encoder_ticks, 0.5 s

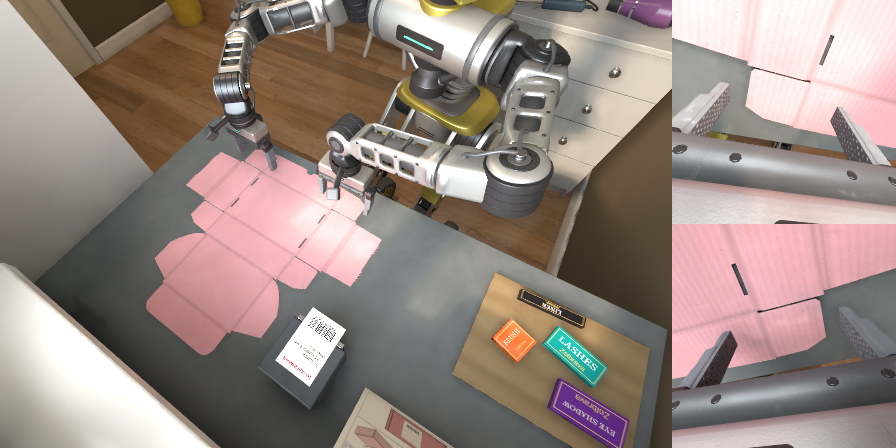R joints 67 53 -69 104 -102 93 -139, 443 -234 791, 3 5 -100, 13 -99 -5, 110. L joints 96 24 -103 109 -90 77 -83, 388 42 804, 4 -3 -100, 23 -97 3, 110. Torso joints 290. Base. Camera 695 360 1459, -32 -38 -87, -70 71 -5
2812,2646,1266,3237,889,3105,468,110,3146,2323,876,3283,1029,2919,1107,110,290,0,0,2048

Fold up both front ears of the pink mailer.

2791,2640,1255,3231,868,3080,468,110,3106,2309,849,3261,981,2885,1113,110,290,0,0,2048
